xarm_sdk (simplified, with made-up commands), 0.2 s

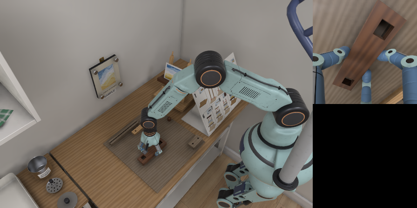R 501 205 817, 0 0 -100, 94 -33 0, 48, tips 0 -37 147, 23 18 145, -23 18 145. Base. Camera 185 776 1862, 30 -61 -73, -91 -42 -2
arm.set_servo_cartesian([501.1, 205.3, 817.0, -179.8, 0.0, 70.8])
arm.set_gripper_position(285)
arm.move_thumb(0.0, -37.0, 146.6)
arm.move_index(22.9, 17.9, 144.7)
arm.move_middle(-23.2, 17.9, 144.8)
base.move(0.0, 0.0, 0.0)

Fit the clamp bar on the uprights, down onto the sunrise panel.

arm.set_servo_cartesian([501.1, 195.7, 843.0, -181.0, -1.4, 68.8])
arm.set_gripper_position(197)
arm.move_thumb(0.0, -22.5, 142.3)
arm.move_index(16.5, 9.7, 141.7)
arm.move_middle(-16.7, 9.7, 141.8)
base.move(-0.3, 0.0, 0.0)
